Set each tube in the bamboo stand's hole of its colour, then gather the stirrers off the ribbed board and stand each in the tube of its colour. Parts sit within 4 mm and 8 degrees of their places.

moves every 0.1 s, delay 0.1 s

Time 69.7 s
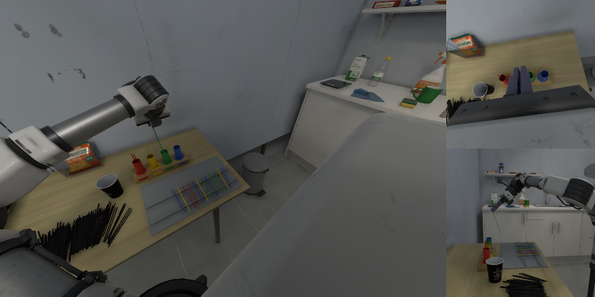C540 R431571379454566559579500561003e410546269

R496492515514500512500e500502502
R497495513513500510500
R498498509510500507500
R499499506506500505500
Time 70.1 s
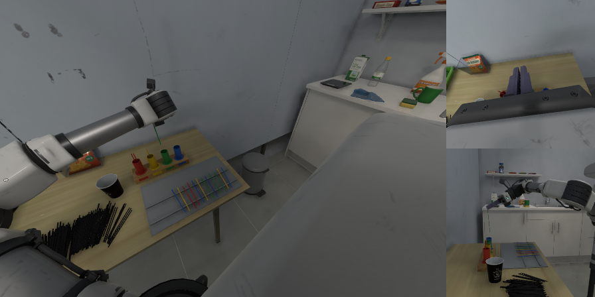C540 R430568385446547570579500562003e410547270

R500500502503500503500
hold
hold
hold
R499509500
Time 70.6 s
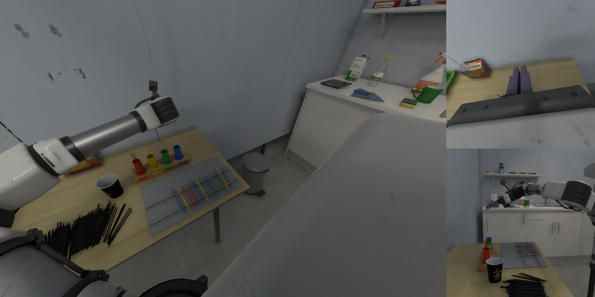C540 R430568385445544571579500562003e410547270

R499519500
R499535500
R500545500
R500552501
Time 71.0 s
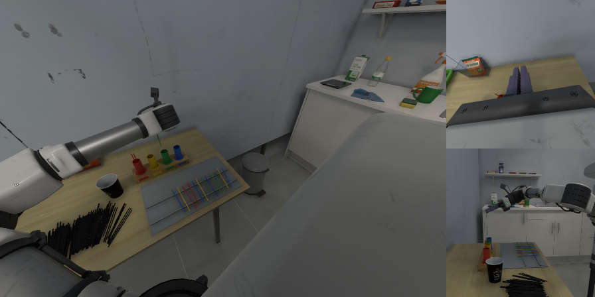C540 R429581385445544571579500562003e409553270

R500551501e495528505
R499545500
R499537500
R500525500
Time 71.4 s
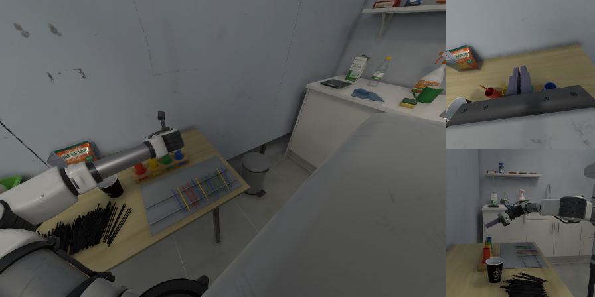C540 R429597385445544571579500562003e407562272

R501515499
R500507499
R499503500
R499501500
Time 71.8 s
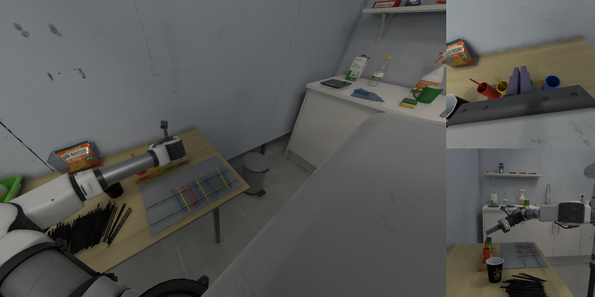C540 R429603385445544571579500561003e407564273

R500501500
hold
hold
R500501500500500500510
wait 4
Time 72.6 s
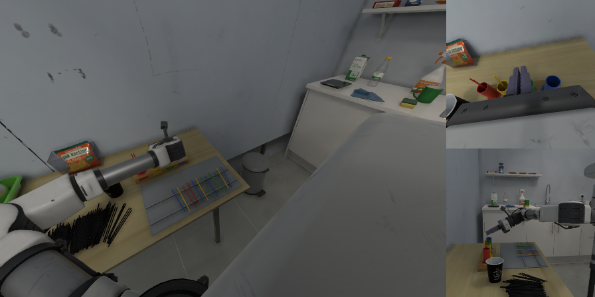C540 R429603385445543571579500562003e407564273

hold
hold
R500499500
hold
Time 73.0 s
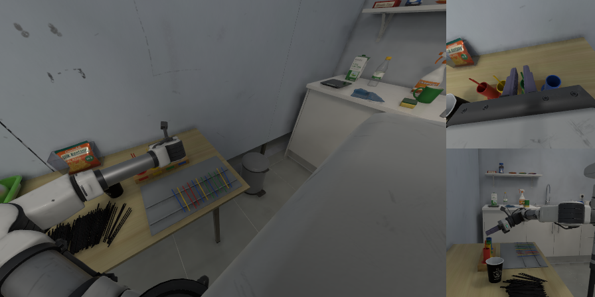C540 R429603385445544571579500562013e407564273

hold
hold
R502499498497500498500
R504498495495500496500
R506497490491500492500
